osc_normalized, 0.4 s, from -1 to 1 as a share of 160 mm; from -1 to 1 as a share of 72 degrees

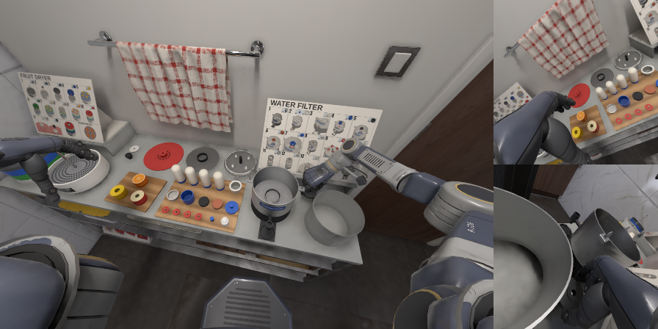R 509 -229 871, 2 2 -100, -38 93 1, 35, tips 15 11 125, 15 79 126, 6 43 69, -10 41 61, -22 40 55. L 309 433 1179, 0 0 -100, -100 0 0, 96, tips 15 12 123, 21 -106 124, 4 -106 125, -13 -107 122, -28 -104 102. Base. Head 5 50. Camera 110 7 1500, 64 6 -77, 9 -100 0

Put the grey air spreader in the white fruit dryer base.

[0.063, -0.051, 0.475, 0.000, 0.000, 0.000, 0.58, 0.000, 0.000, 0.000, 0.000, 0.000, 0.000, 0.000, 0.000, 0.000, 0.000, 0.000, 0.000, 0.000, 0.000, 0.000, 0.000, 0.000, 0.000, 0.000, 0.000, 0.000, -1.00, 0.000, 0.000, 0.000, 0.000, 0.000, 0.000, 0.000, 0.000, 0.000, 0.000, 0.000, 0.000, 0.000, 0.000, 0.000, 0.000, 0.000, 0.000, 0.000, 0.000]
